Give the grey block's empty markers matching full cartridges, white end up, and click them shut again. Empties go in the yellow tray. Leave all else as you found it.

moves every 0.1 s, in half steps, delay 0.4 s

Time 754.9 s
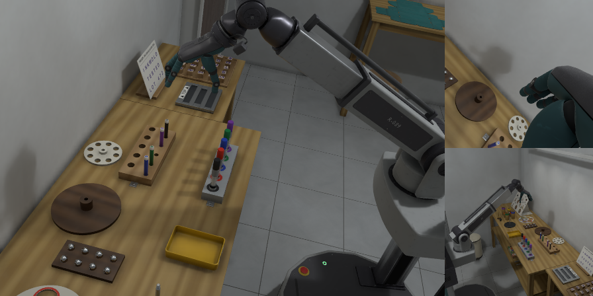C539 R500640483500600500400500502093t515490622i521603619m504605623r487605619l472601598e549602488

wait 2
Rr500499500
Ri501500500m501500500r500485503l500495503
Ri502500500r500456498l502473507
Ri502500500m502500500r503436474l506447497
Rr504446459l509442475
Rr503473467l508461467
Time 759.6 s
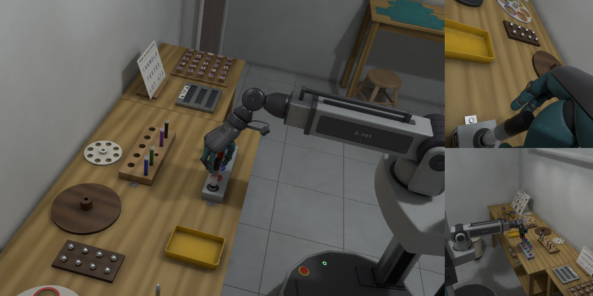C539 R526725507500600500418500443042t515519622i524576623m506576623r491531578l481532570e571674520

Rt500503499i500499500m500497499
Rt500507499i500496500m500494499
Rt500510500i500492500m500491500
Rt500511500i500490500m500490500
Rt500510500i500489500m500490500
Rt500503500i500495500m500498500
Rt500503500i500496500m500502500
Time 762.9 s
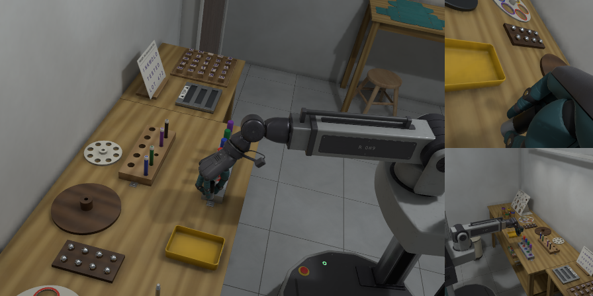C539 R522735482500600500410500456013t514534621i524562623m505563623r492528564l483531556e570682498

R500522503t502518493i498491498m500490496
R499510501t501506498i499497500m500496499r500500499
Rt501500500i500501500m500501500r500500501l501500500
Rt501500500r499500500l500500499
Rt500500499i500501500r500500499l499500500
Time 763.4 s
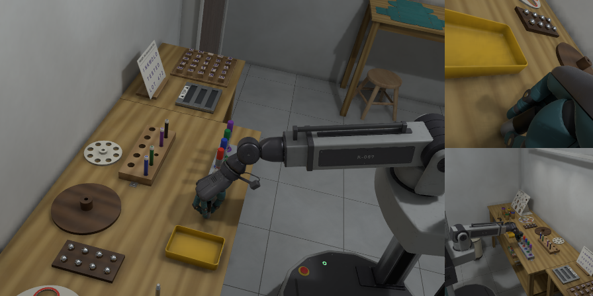C539 R522749482500600500410500456013t513534621i524561623m506563623r492528564l483531556e570693497

Rt500500499i500501500m500501499r500500499l500500501
Rt500498500i500503500m500503500l500500501
Rt500493500i500508500m500507500r500500503l501500504
Rt501492500i500508500m500508500r500499505l500500505
Rm500504500r500502508l500501507
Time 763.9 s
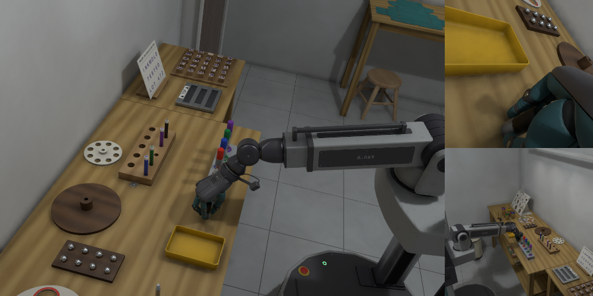C539 R522749482500600500410500456018t514531621i524563623m506565623r492528564l482531556e570694497

Rt501498501m501501500r500501506l500501509
hold
R499498501t500498500i500501500m500501500r499502505l500500505
R499480501t500495500i500504500m500504500r499502504l500500504
R499460501l500501502
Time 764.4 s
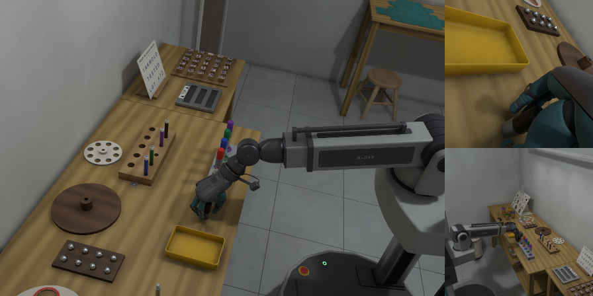C539 R522749482500600500410500456033t514524622i524572623m506572623r492529572l482531564e570694497

R499442501l500501502
R499432501
R499440501
R499460501
R499480501
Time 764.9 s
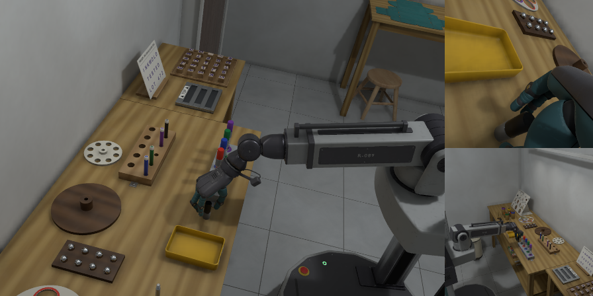C539 R522741482500600500410500456042t514519622i524575623m506576623r491531578l482532569e570687497

R499494501
hold
hold
Ri500502500m500499500
Rt500493501i498509500m499492497
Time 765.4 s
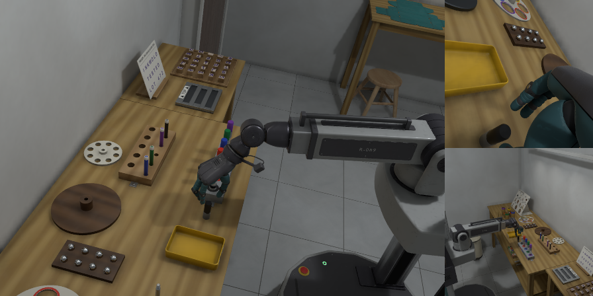C539 R522732482500600500410500456042t514519622i524576623m506576623r491531578l482532570e570680497

Rt500483501i495518498m498482491
Rt500476500i494523496m499468476
Rt501478499i494518496m501470470
Rm501481476
hold
Rm501498494
hold
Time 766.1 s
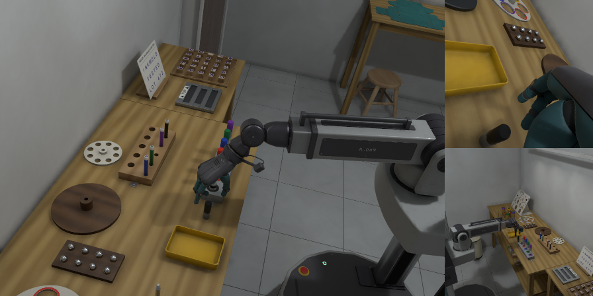C539 R522732482500600500410500456061t515496623i518600620m505544601r491531578l482532570e570680497

R501496510500498500500t500504500i500497501
R502486528500496500500t500507500i500494502
R506476550500492500500t500510500i500491503
R509468569500488500500t499511500i499490503
R512464578499486499500t499511500i499490502
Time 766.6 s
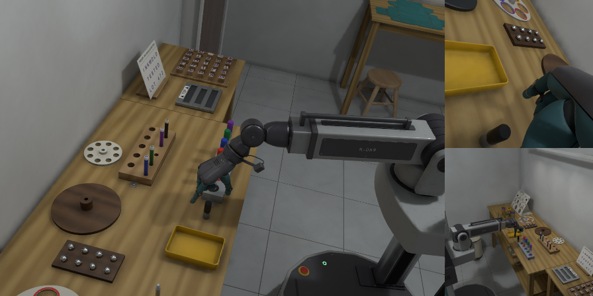C539 R522732482500600500410500456065t515490622i516603619m507537587r491531578l482532570e570680497

R510464579499486499500t500511500i500490502
R508470568500488500500t500510500i500490501
R505478551500492500500t500507500i500489501
R504488530501494499500t500506500i500489500
R501494513t500505500i500497500
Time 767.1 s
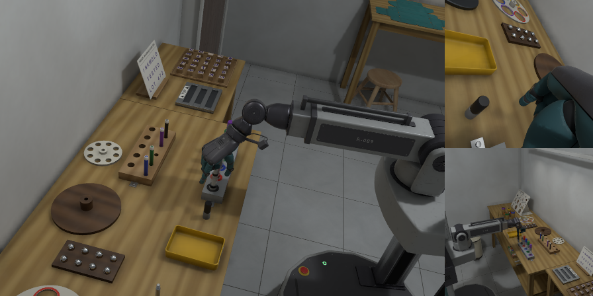C539 R525724498500600500415500448043t515505622i515589622m507537586r491531578l482532570e571674510

Rt500505500i500498500
Rt500506500i499498500
Rt501502499i501490499m500499499r500500499
Rt500497500i500498500m499500500r500500499
R499508501t500499500r500500499
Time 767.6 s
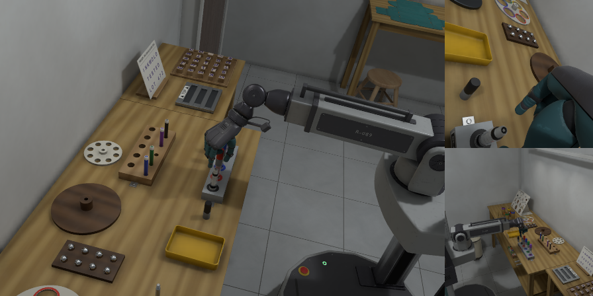C539 R526719507500600500418500442024t515517622i515576623m507537586r491531578l482532570e571670521

R499522501t500503500m500500501r500499500
R497534500r500499500
R497536500r500500499
R499530501r500500499
R499516501
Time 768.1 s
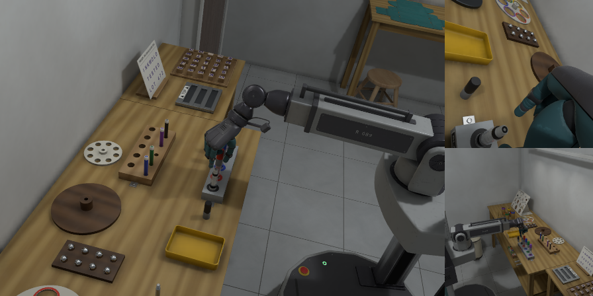C539 R526721507500600500418500443021t515519622i515573623m506536587r491531578l482532570e570671521

hold
Rt500501500i500495500
R500500500t500504500i500492499
Rt500505500i501492499
Rt500505500
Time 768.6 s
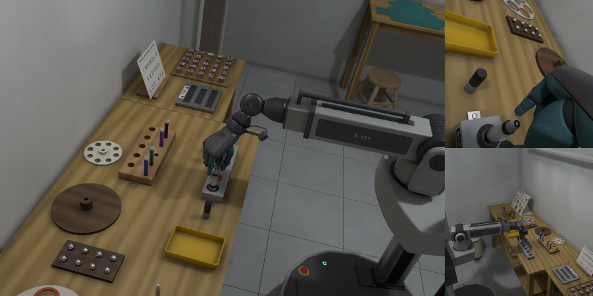C539 R526727507500600500418500443018t515522622i515573623m506536587r491531578l482532570e570676521

Rt500504500i500499500
Rt499504500i499501500
Rt499504500
Rt500505500i500499500
Rt500505500i500501500
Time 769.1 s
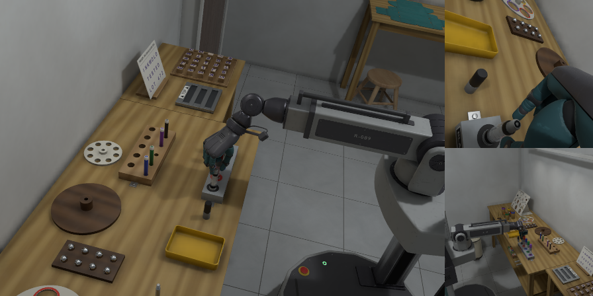C539 R526727507500600500418500443008t515527622i516564622m506536587r491531578l482532570e570676521

Rt500505500i500500501
Rt500504500i500499500
Rt500504500i500499500
Rt500504500i500497500
Rt500500499i500497500
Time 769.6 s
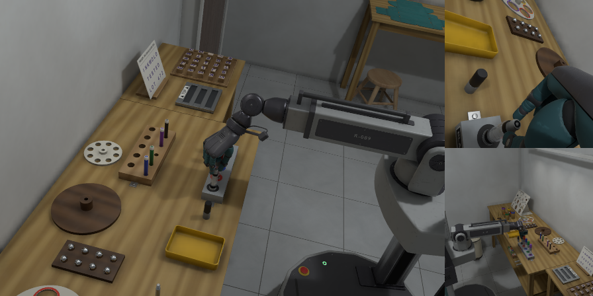C539 R526727507500600500418500443001t515534622i515565623m506536587r491531578l482532570e570676521

Rt500499499i500496499
Rt500504498
Rt502518493i503483495m500499497r500499497l501500498
Rt504529486i505471489m500498496r500499496l501499496
R499500501t505533481i506466485m500498496r500499496l502499496
Ri506467485m500498496r500499496l502499496
Rm500498496r500499496l501500496
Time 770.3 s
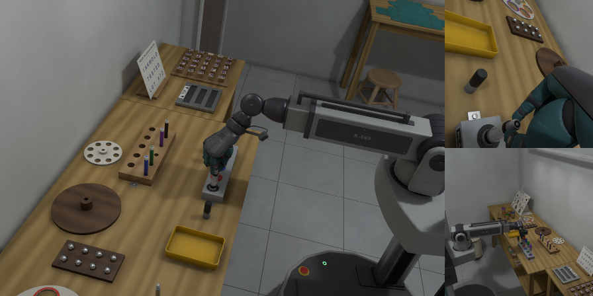C539 R526728507500600500418500443000t515538621i516562622m506536586r491531578l482532569e570676521

R499488501m500498496r500499496l501499496
R499474501m500498496r500499496l501499496
R499456501m500499496r500499496l501500496
R500438500m501499496r500499496
R500434500t506532481m501499496r500499496
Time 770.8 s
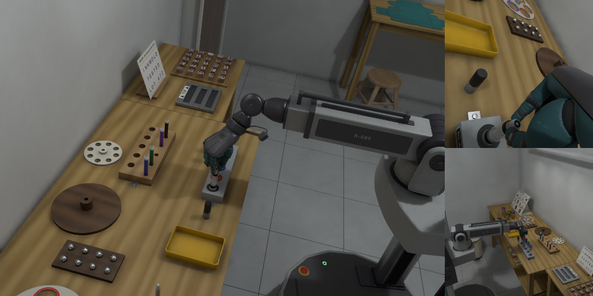C539 R526727507500600500418500443000t515539621i516560622m506534582r492529572l483531562e570676521

R500436500m500499496r500500496l500500499
R499438501m500499496
R499438501m500499496r500500497
R497432491497498497500m500499496
R495426480496496496500
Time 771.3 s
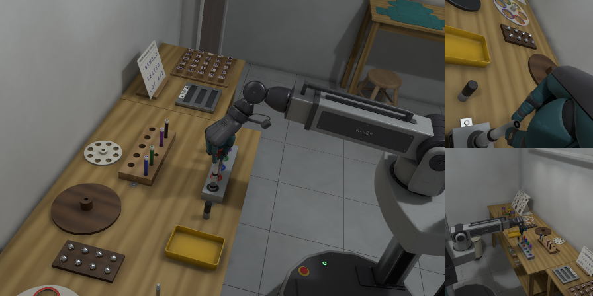C539 R526715507500600500418500443000t515539621i516560622m507533578r492528567l484531558e570667520

R486470455490490490500m500500497r500501498
R480518428483482483500
R476542409480478480500
R477544408482478479500
R477544408482478479500
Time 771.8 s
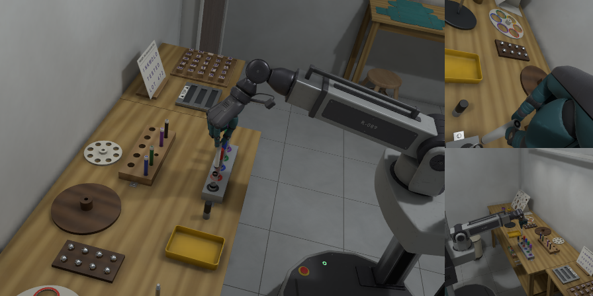C539 R525698502504600497420501439000t515539621i516560622m507532572r492528565l483531557e566652518

R476546406480478480500
R476546406479478478500
R476544406479478478500
R476544409480478480500
R479544412482478481500
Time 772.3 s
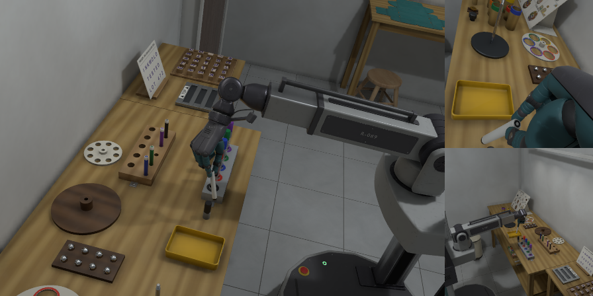C539 R520709476525595484435504424000t515539621i516560622m507532571r492529565l483531557e547663506

R483536428485482484500
R485526447489488489500
R492516474493494493500
R497506491
hold
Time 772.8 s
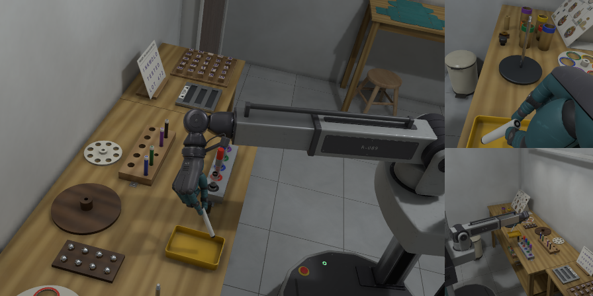C539 R515720453545586476452501412000t515539621i516560622m507532571r492529565l483531557e528677492

hold
R506508500503500509500
R513516499507500516500t505526487i505475490m500500499r500500497
R517522497510500519500t504520491i503480494
R517526500511500520500t503517493i502484495
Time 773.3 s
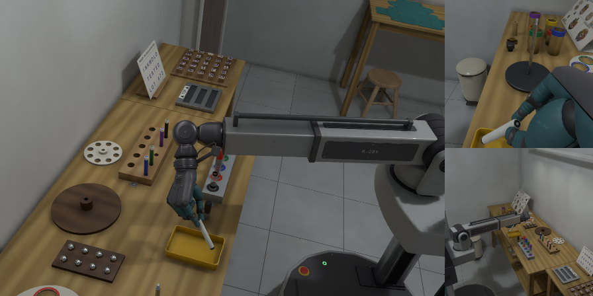C539 R514721449549584475455500411000t515539621i516560622m507532571r492529565l483531557e524680489

R513528499508500517500t502513495i502486497
R506528500504500510500t502512495i502489497
R491524506t501511496i501490498
R480518511t501510496i501492498
R474518514
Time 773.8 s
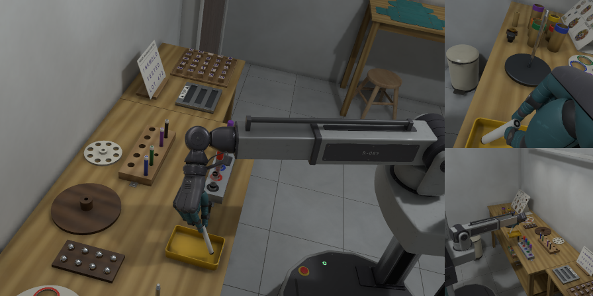C539 R518728448535592482455500411000t516539622i516561622m507532570r492528564l483531557e534682486

R476518515t501509497i501493499
R476520515
R477522514t501508497i501494499r499501499
R479524512m500500501
R480526511
